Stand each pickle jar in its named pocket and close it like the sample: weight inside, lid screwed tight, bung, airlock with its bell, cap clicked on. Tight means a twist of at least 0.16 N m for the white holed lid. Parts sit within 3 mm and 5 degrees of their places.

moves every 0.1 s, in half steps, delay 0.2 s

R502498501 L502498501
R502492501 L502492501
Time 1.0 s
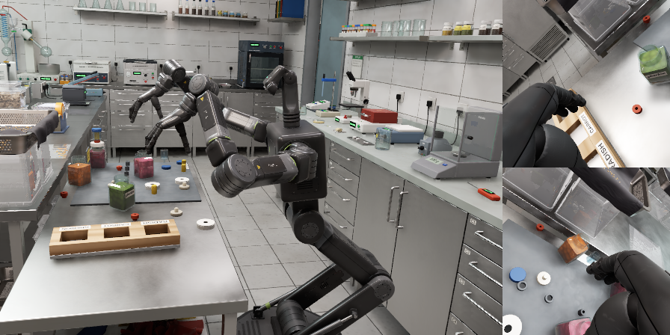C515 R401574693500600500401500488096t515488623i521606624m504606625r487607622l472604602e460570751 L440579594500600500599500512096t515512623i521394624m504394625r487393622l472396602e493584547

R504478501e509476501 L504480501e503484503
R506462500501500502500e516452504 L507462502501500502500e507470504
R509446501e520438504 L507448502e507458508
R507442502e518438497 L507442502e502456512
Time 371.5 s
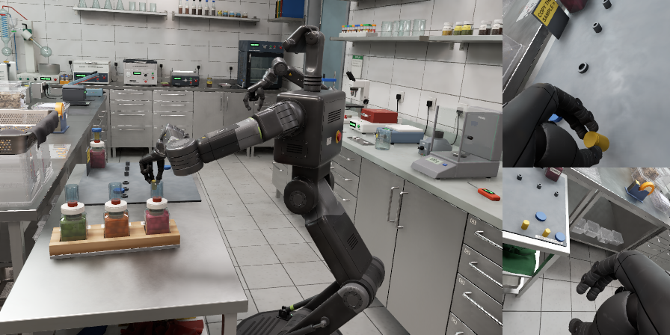C515 R506568778500600500403500523030t515525625i524569626m506569625r490540566l479539560e599554787 L412627668500600500585500447015t516469625i524440626m506440625r490459561l478460555e455580578

hold
hold
Lt499493498m500503499
hold
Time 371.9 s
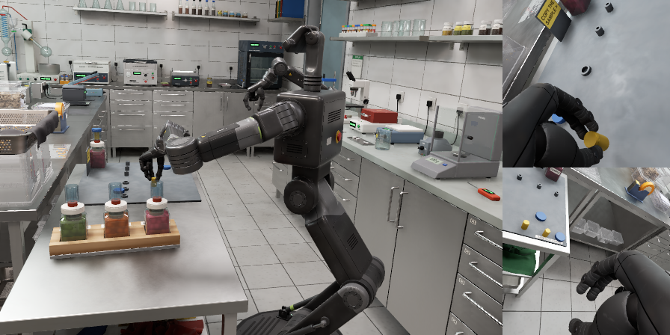C515 R506568778500600500403500523030t515525625i524569626m506569625r490540566l479539560e599554787 L412625668500600500585500447015t516469625i524440626m506440625r490459561l478460555e454579578

hold
hold
hold
hold
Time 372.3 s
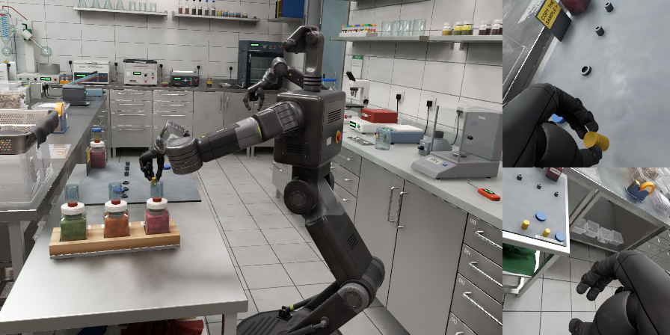C515 R506568778500600500403500523030t515525625i524569626m506569625r490540566l479539560e599554787 L412625668500600500585500447015t515469625i524440626m507440626r490459561l478460555e454579578

hold
hold
hold
hold
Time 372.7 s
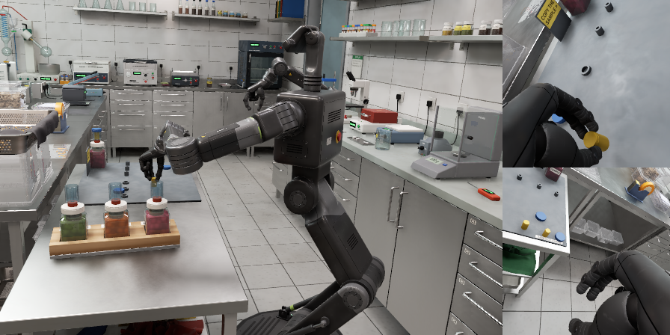C515 R506568778500600500403500523030t515525625i524569626m506569625r490540566l479539560e599554787 L412625668500600500585500447015t515469625i524440626m507440626r490459561l478460555e454579578

hold
hold
hold
L494484475500498500500
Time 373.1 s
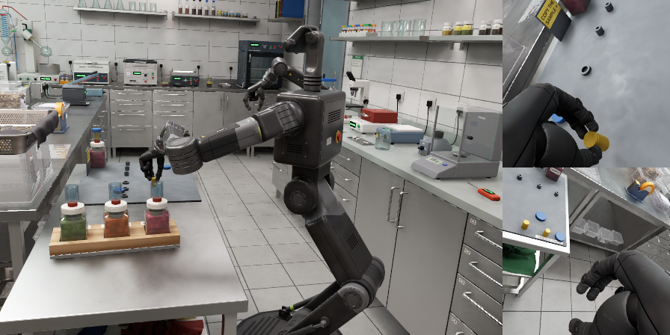C515 R506568778500600500403500523030t515525625i524569626m506569625r490540566l479539560e599554787 L412625668500600500585500447015t515469625i524440626m507440626r490459561l478460555e454579578

L489470449500496500500
L482454420500494500500e518460442
L480450408499494498500
L478446400500492500500
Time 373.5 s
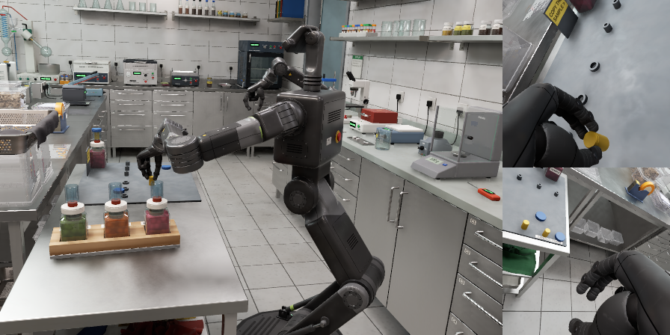C515 R506568778500600500403500523030t515525625i524569626m506569625r490540566l479539560e599554787 L411622662500600500586500449015t515469625i524440626m507440626r490459561l478460555e455578575

L478450400500492500500
L477450398500492500500
L475450399499492498500
L475452399499492498500
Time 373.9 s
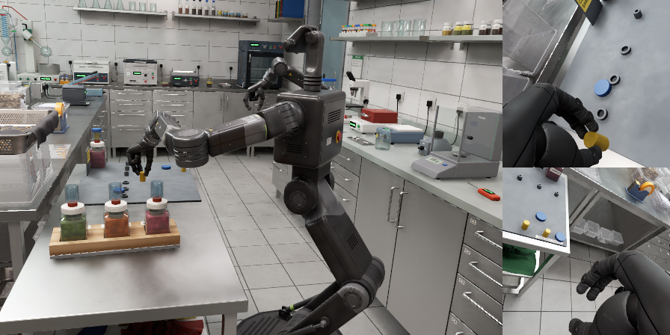C515 R506568778500600500403500523030t515525625i524569626m506569625r490540566l479539560e599554787 L407613645500600500588500453015t515469625i524440626m507440626r490459561l478460555e461570561

L475454399500492500500
L477458396498492501500
L477460396498492499500
L477462396499490498500
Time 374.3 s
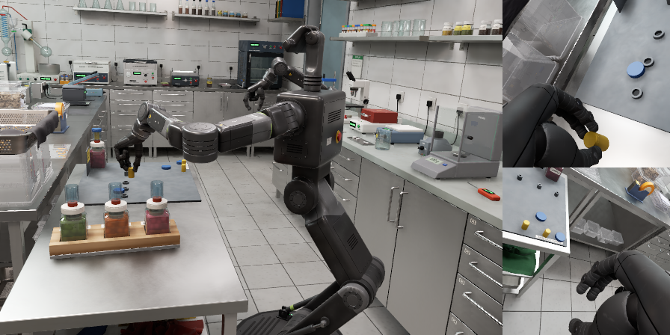C515 R506568778500600500403500523030t515525625i524569626m506569625r490540566l479539560e599554787 L401603622500600500591499458015t515469625i524440626m507440626r490459561l478460555e469563551

L475462397500490500500
L475464397500492500500
L475466397498492501500
L476468394498492501500
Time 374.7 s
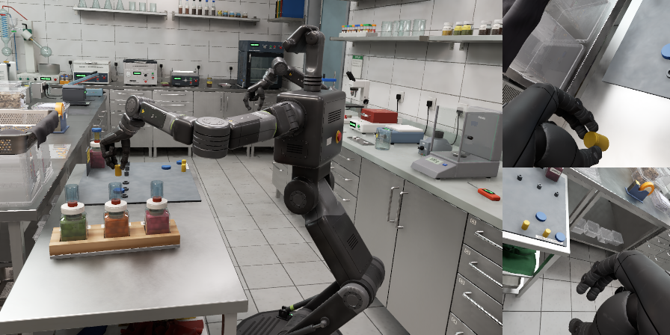C515 R507568778500600500403500523030t515525625i524569626m506569625r490540566l479539560e599554787 L396595602501600499593499464015t515469625i524440626m507440626r490459561l478460555e477557544

L476468394498490501500t501493498i500503499
L476468394500490500500
L475468397499492498500
L474466395499492498500
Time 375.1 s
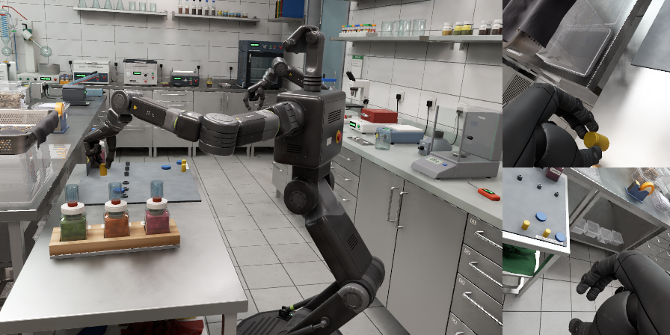C515 R507568778500600500403500523030t515525625i524569626m506569625r490540566l479539560e599554787 L391589581501600499595499469014t515469625i524440626m507440626r490459561l478460555e482554540

L475468397498492501500
L474474395498490501500
L477484398498492501500
L482496420498494501500
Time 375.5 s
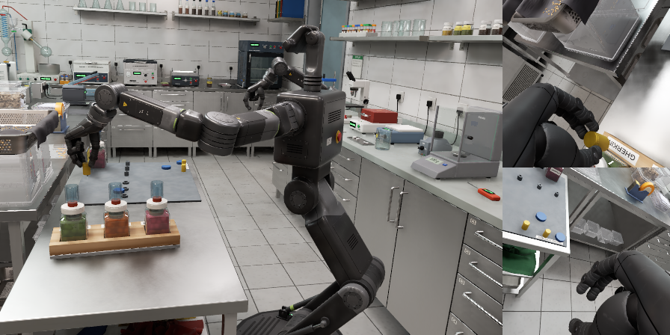C515 R507568778500600500403500523030t515525625i524569626m506569625r490540566l479539560e599554787 L386584562502600499597498474014t515469625i525440626m507440626r490459561l478460555e482554540

L487508445498496501500
L492508475
L498504492
hold
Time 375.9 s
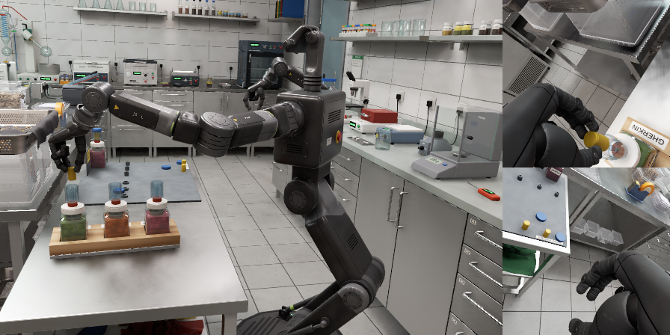C515 R506568777500600500403500523030t515525625i524569626m506569625r490540566l479539560e599554787 L382583544502600499598498479014t515469625i525440626m507440626r490459561l478460555e479555542

hold
hold
hold
hold
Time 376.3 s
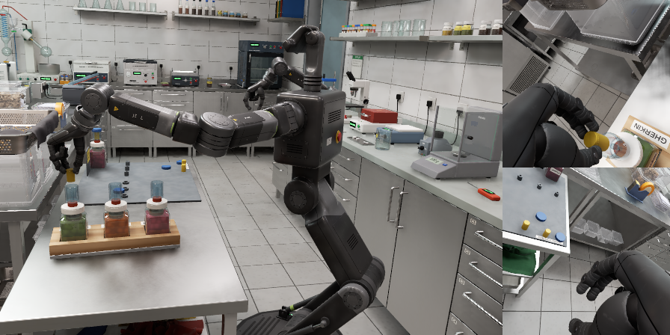C515 R507568778500600500403500523030t515525625i524569626m506569625r490540566l479539560e599554787 L382584544502600498598498479014t515469625i525440626m507440626r490459561l478460555e479555542

L501496504
hold
hold
hold
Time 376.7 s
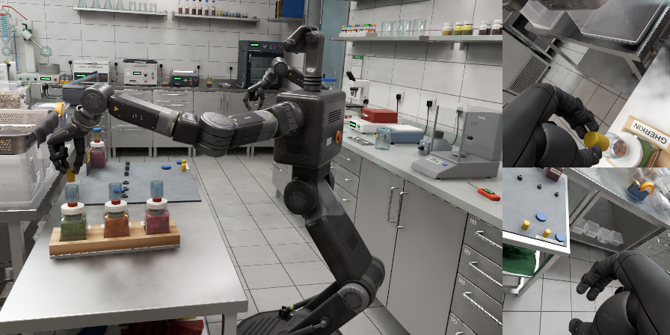C515 R506568778500600500403500523030t515525625i524569626m506569625r490540566l479539560e599554787 L382583544502600498598498479014t515469625i525440626m507440626r490459561l478460555e479555542

L499498502
hold
hold
hold
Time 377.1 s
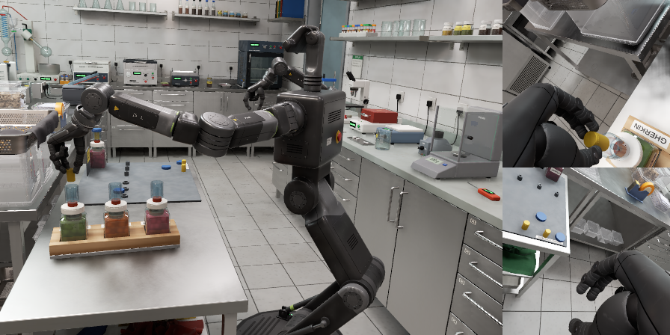C515 R507568778500600500403500523030t515525625i524569626m506569625r490540566l479539560e599554787 L382583544502600498598498479014t515469625i525440626m507440626r490459561l478460555e479555542

hold
hold
hold
hold
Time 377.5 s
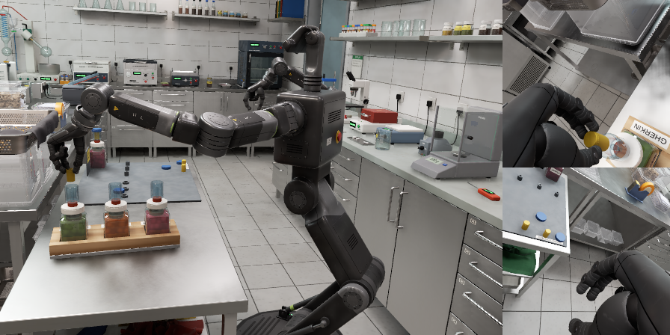C515 R506568778500600500403500523030t515525625i524569626m506569625r490540566l479539560e599554787 L382583544502600498598498479014t515469625i525440626m507440626r490459561l478460555e479555542

hold
hold
hold
L502504501
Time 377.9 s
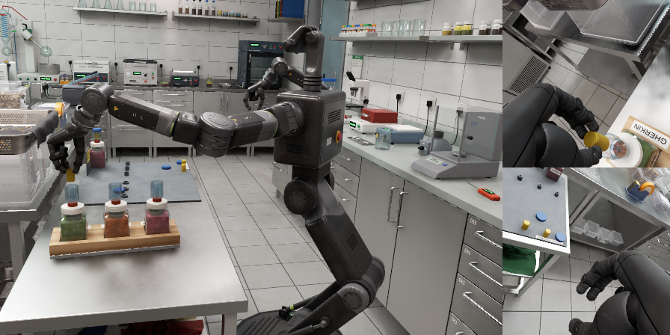C515 R506568778500600500403500523030t515525625i524569626m506569625r490540566l479539560e599554787 L382583544502600498598498479014t515469625i525440626m507440626r490459561l478460555e479555542

L502510501501500502500
L502512501
L501508502
L501508502
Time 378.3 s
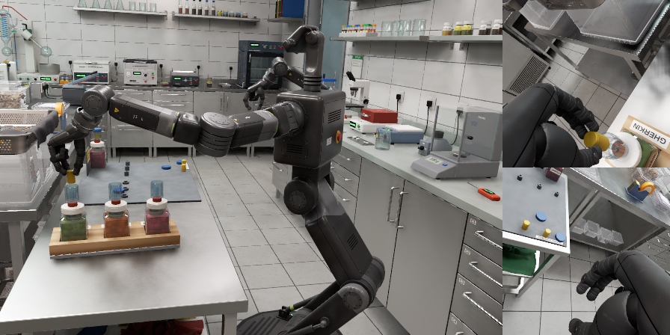C515 R506568778500600500403500523030t515525625i524569626m506569625r490540566l479539560e599554787 L382585544501600499598499479014t515469625i525440626m507440626r490459561l478460555e479555542

L501512502
L501516502
L501522502
L501524502
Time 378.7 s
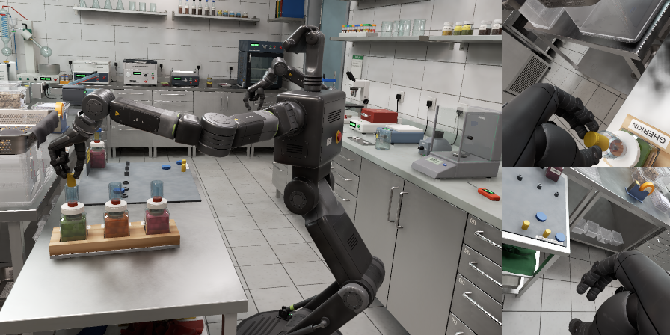C515 R507568778500600500403500523030t515525625i524569626m506569625r490540566l479539560e599554787 L382587544501600499598499479014t515469625i525440626m507440626r490459561l478460555e480555541

L501520502
L501510502
hold
hold
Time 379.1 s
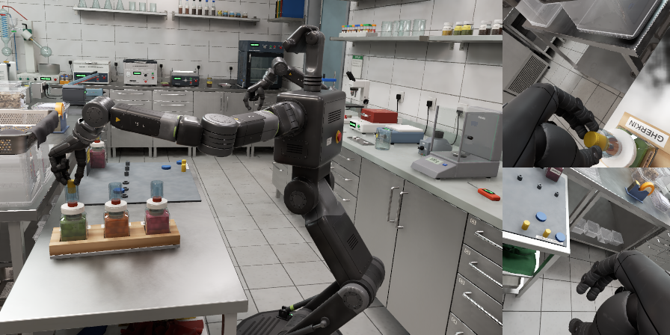C515 R507568778500600500403500523030t515525625i524569626m506569625r490540566l479539560e599554787 L382592544501600499598499479014t515469625i525440626m507440626r490459561l478460555e481555541

hold
hold
hold
hold
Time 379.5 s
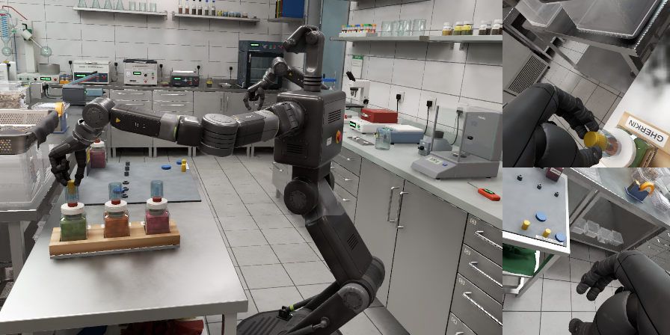C515 R507568778500600500403500523030t515525625i524569626m506569625r490540566l479539560e599554787 L382592544501600499598499479014t515469625i525440626m507440626r490459561l478460555e481555540

hold
hold
hold
hold
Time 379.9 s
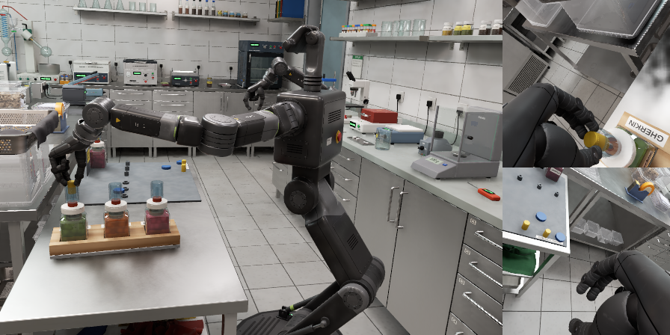C515 R507568778500600500403500523030t515525625i524569626m506569625r490540566l479539560e599554787 L382592544501600499598499479014t515469625i525440626m507440626r490459561l478460555e481555540

hold
hold
Lt501496499i499501500m500502499
Lt500499500i500501500m500501500
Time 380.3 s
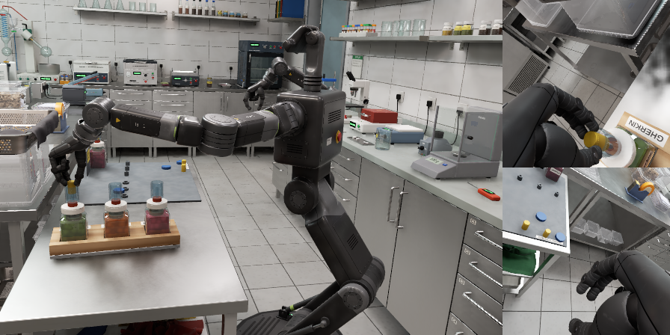C515 R507568778500600500403500523030t515525625i524569626m506569625r490540566l479539560e599554787 L382592544501600499598499479014t515469625i525440626m507440626r490459561l478460555e481555540

Lt500501500i500499500m500499500
Lt500502500i500498500m500498500
Lt500502500i500497500m500497500
Lt500502500i500497500m500497500
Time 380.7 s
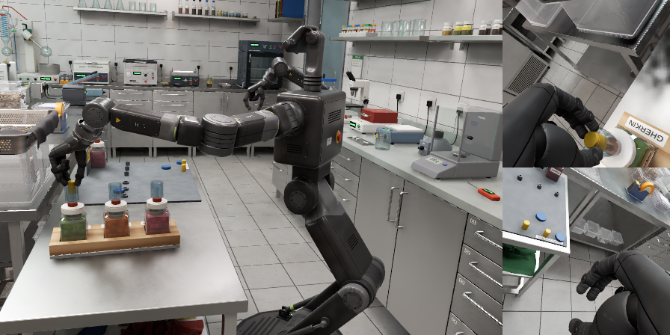C515 R507568778500600500403500523030t515525625i524569626m506569625r490540566l479539560e599554787 L382592544501600499598499479017t516471625i525439626m507439626r490459561l478460555e481555540

Lt500507500i500491500m500492500r500500502l500500501
Lt500508499i500487499m500490499l501501503
Li499490499r500500502
Lt500502500i499497500m500496500r500500502l501501503
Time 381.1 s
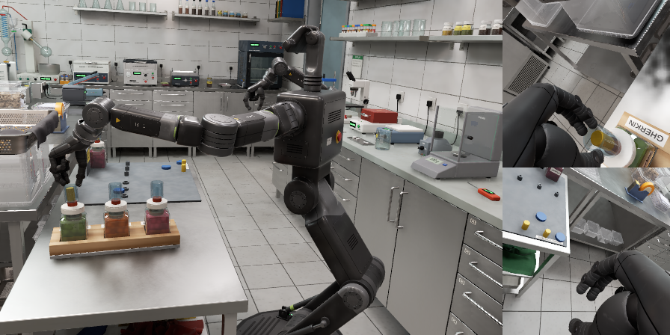C515 R507568778500600500403500523030t515525625i524569626m506569625r490540566l479539560e599554787 L382592544501600499598499479029t516476625i525432626m507433626r490459562l478460556e481555540

Lr500500502l500500502
L501498502i500502500r500500502
hold
Li500501500r500501501
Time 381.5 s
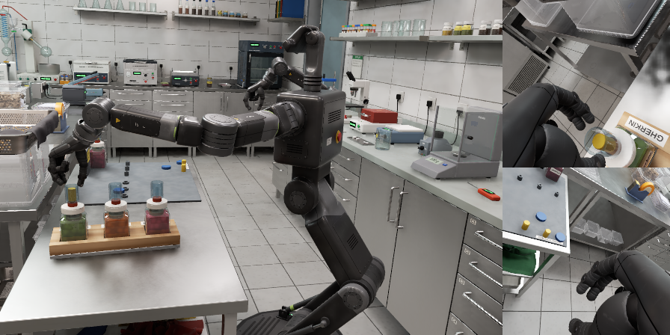C515 R507568778500600500403500523030t515525625i524569626m506569625r490540566l479539560e599554787 L382592544501600499598499479038t515479625i524426625m507427625r490459565l479461559e481555540

L501492502
L501482502
L501466502
L499446502
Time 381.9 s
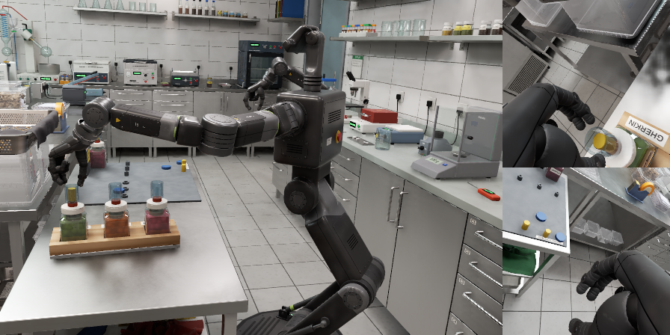C515 R507568778500600500403500523030t515525625i524569626m506569625r490540566l479539560e599554787 L382592544501600499598499479038t515479625i524427625m507427625r490460566l479461559e481555540

L501444502
L501464502
hold
hold
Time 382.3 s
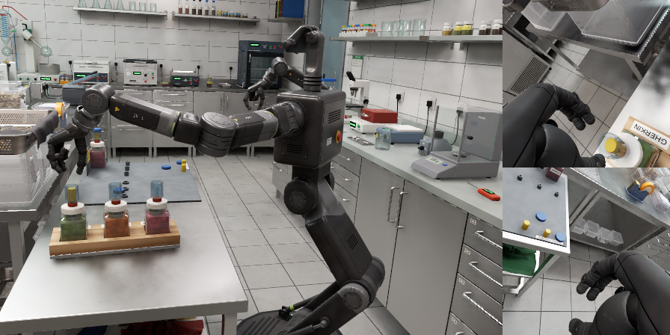C515 R507568778500600500403500523030t515525625i524569626m506569625r490540566l479539560e599554787 L382583544501600499598499479037t515479625i524427625m507427625r490460566l479461559e479555542

hold
hold
hold
hold
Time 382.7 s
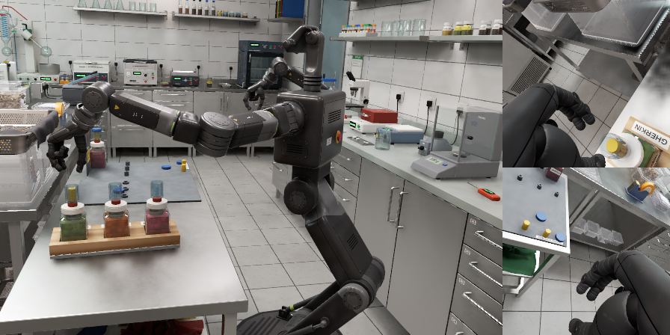C515 R506568778500600500403500523030t515525625i524569626m506569625r490540566l479539560e599554787 L382582544501600499598499479037t515479625i524427625m507427625r490460566l479461559e479555542

hold
hold
hold
hold
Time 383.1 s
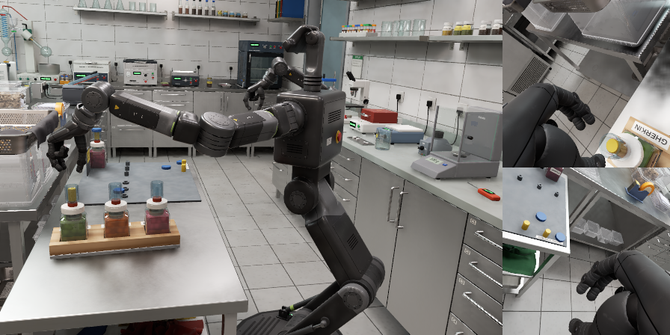C515 R507568778500600500403500523030t515525625i524569626m506569625r490540566l479539560e599554787 L382582544501600499598499479037t515479625i524427625m507427625r490460566l479461559e479555542

hold
hold
hold
hold
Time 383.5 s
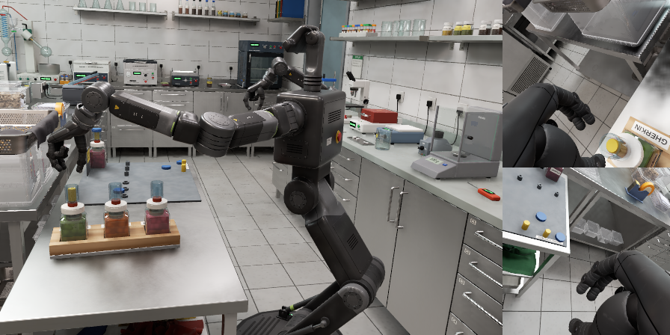C515 R507568778500600500403500523030t515525625i524569626m506569625r490540566l479539560e599554787 L382582544501600499598499479037t515479625i524427625m507427625r490460566l479461559e479555542

hold
hold
hold
hold
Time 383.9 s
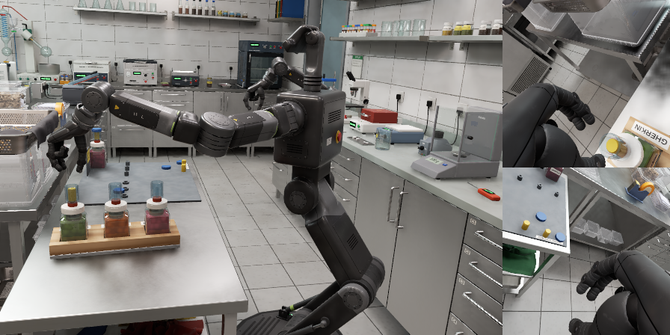C515 R507568778500600500403500523030t515525625i524569626m506569625r490540566l479539560e599554787 L382582544501600499598499479037t515479625i524427625m507427625r490460566l479461559e479555542

hold
hold
hold
R477508492500504500500t500499500i500501500 L513486528500504500500
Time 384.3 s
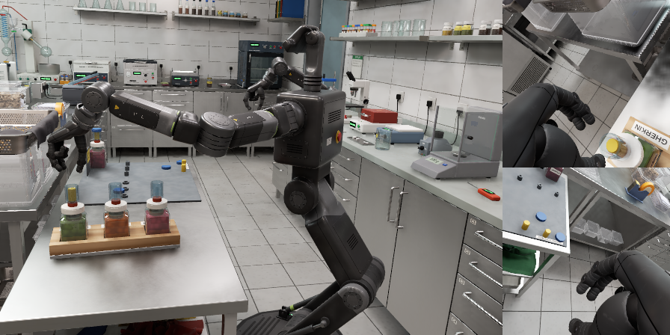C515 R507568778500600500403500523030t515525625i524569626m506569625r490540566l479539560e599554787 L382582544501600499598499479037t515479625i524427625m507427625r490460566l479461559e479555542

R449520484500510500500t500495500i500504500m500505500 L527474554500508500500
R423532475500514500500i500504500 L539462580501512502500
R412540473500516500500 L545460593500516500500
R407546468500516500500 L550460602500518500500
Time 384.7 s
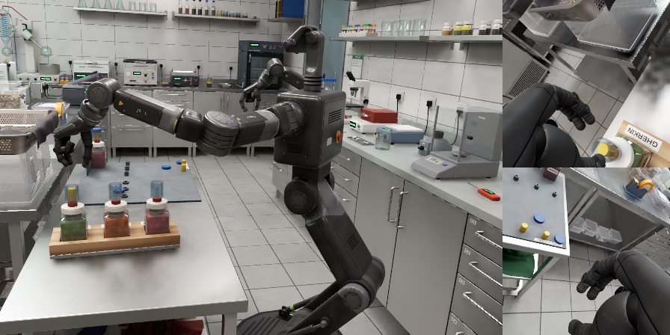C515 R500570775500600500404500527035t515522625i524572626m506572625r490540566l479539560e594555788 L386579550500600499597499475037t515479625i524427625m507427625r490460566l479461559e481554541

R407550468500518500500 L551462604500518500500
R409552469501518502500 L553466603502518499500
R411554469501516502500 L554468603502518499500
R413558470501516502500 L555474604502518499500
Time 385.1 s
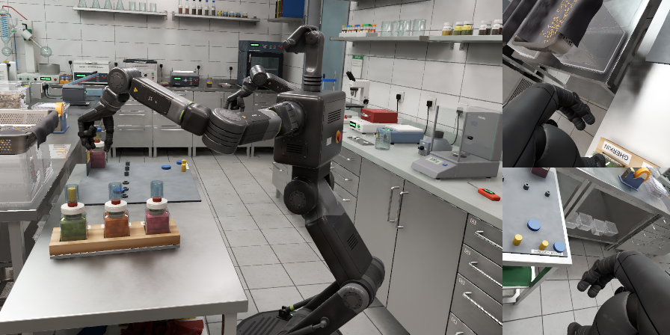C515 R482580769501600500408501538039t515520625i524573626m506574625r490540566l479539560e574560790 L395572570499600498593500464037t515479625i524427625m507427625r490460566l479461559e486551538

R415560469500516500500 L556478606502518499500
R418564471500516500500 L554482607502520499500
R418566473501516502500 L554486607501520498500
R421568474501516502500 L554490607502518499500
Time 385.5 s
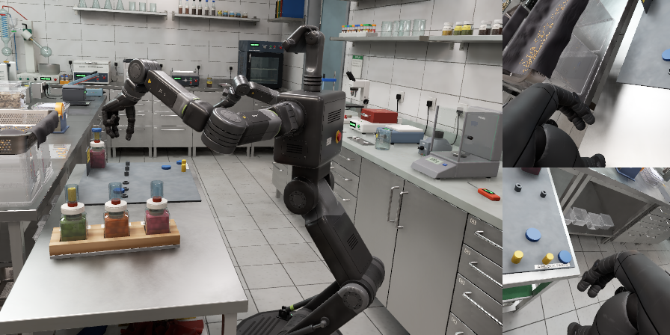C515 R466590764500600500412501547039t515520625i524573626m506574625r490540566l479539560e556565786 L405568588499600499589500454037t515479625i524427625m507427625r490460566l479461559e486551538

R420570472501514502500 L556496608502518499500e467506521
R423570473501514502500e458516473 L556500606500518500500e465504523
R425572475501514502500e432530450 L555504604500518500500
R426574477500516500500 L549506592500516500500
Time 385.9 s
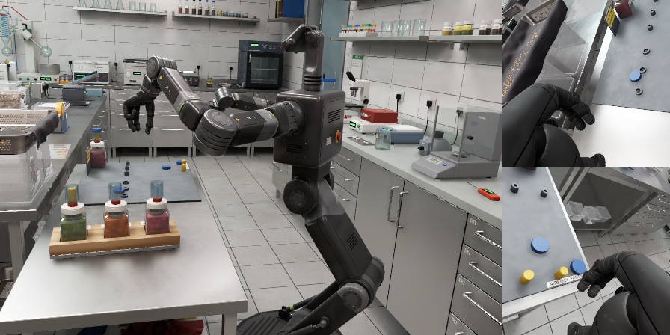C515 R450603758501600500417501556039t515520625i524573626m506574625r490540566l479539560e540571779 L415566609499600499582500443037t515479625i524427625m507427625r490460566l479461559e480554541

R427572474500514500500 L542506575502514499500
R439564479501512502500 L526506544
R455550484501508502500
R477528492
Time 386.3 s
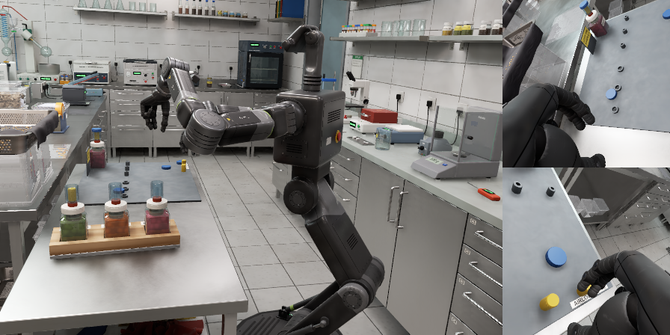C515 R434618753501600499423501564039t515520625i524573626m506574625r490540566l479539560e527576768 L425568627499600499576500435037t515479625i524427625m507427625r490460566l479461559e472555547

R493510498501502502500 L504496501
hold
hold
hold
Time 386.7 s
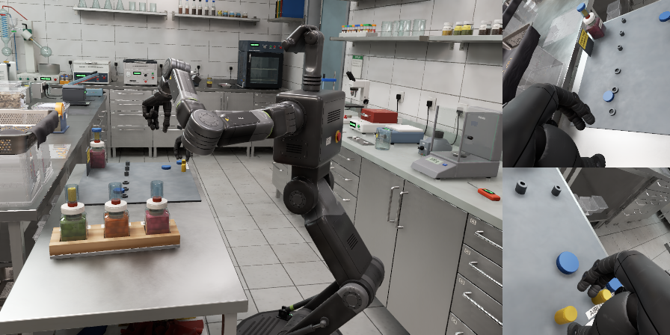C515 R428625750500600500426500567039t515520625i524573626m506574625r490540566l479539560e521578762 L426568629499600500575501434037t515479625i524427625m507427625r490460566l479461559e472555548

R502498501
hold
R506498505 L504498499
hold
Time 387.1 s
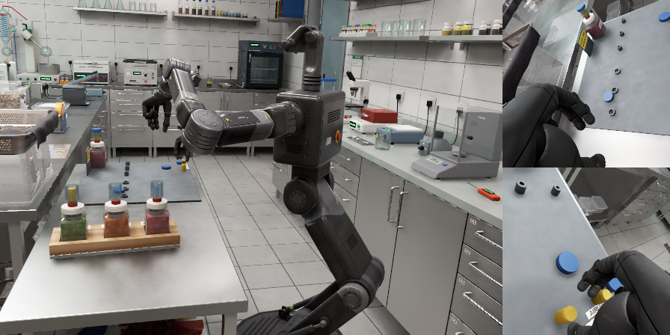C515 R428625750500600500426500567039t515520625i524573626m506574625r490540566l479539560e521579762 L426568629499600500575501434037t515479625i524427625m507427625r490460566l479461559e471555548

R506498505
hold
hold
hold
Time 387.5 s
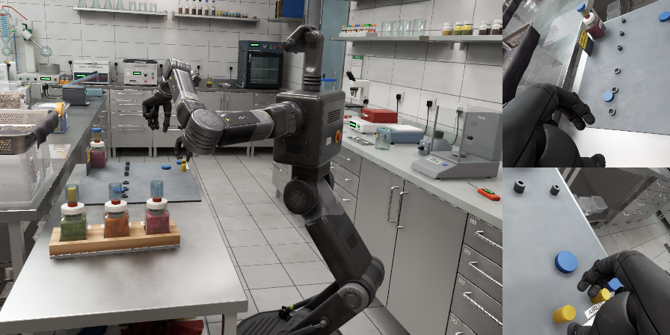C515 R428625751500600500426500567039t515520625i524573626m506574625r490540566l479539560e522579762 L426568629499600500575501434037t515479625i524427625m507427625r490460566l479461559e472555548

L504496501
hold
hold
hold
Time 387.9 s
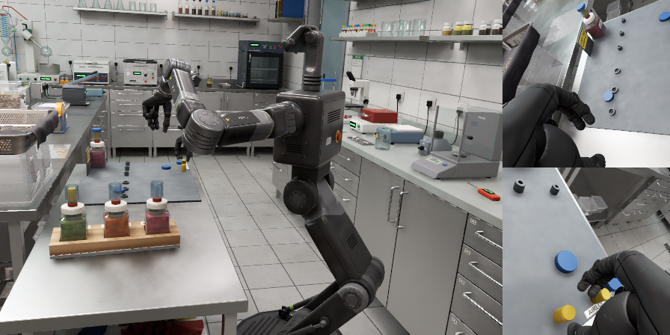C515 R428625751500600500426500567039t515520625i524573626m506574625r490540566l479539560e522579763 L426568629499600500575501434037t515479625i524427625m507427625r490460566l479461559e472555548

L502498501
hold
hold
hold
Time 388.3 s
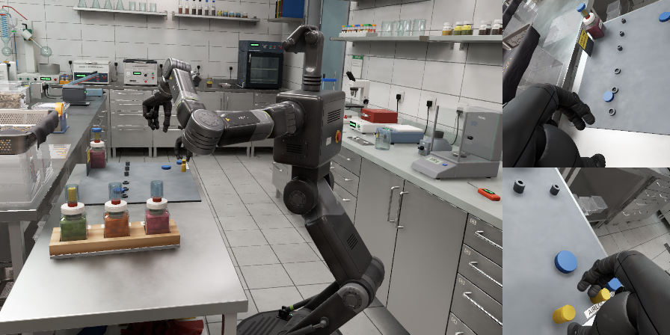C515 R428625751500600500426500567039t515520625i524573626m506574625r490540566l479539560e522579763 L426568629499600500575501434037t515479625i524427625m507427625r490460566l479461559e472555548

hold
hold
hold
hold
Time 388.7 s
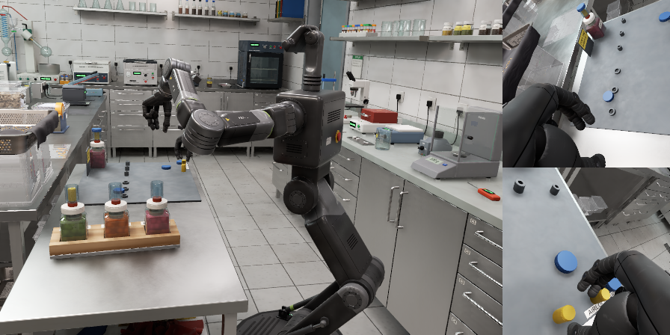C515 R428625751500600500426500567039t515520625i524573626m506574625r490540566l479539560e522579763 L426568629499600500575501434037t515479625i524427625m507427625r490460566l479461559e472555548

hold
hold
hold
hold
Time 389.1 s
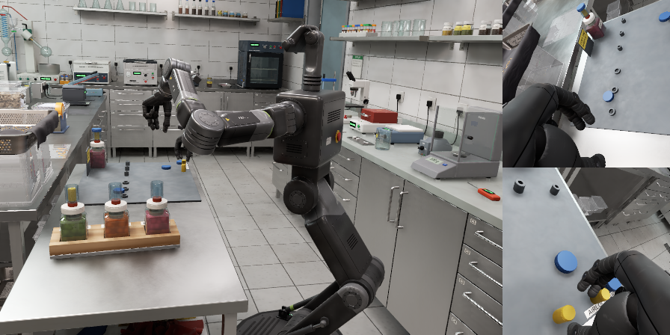C515 R428625751500600500426500567039t515520625i524573626m506574625r490540566l479539560e522579763 L426568629499600500575501434037t515479625i524427625m507427625r490460566l479461559e472555548

R503514497
R504530493
R504536493
R504530499
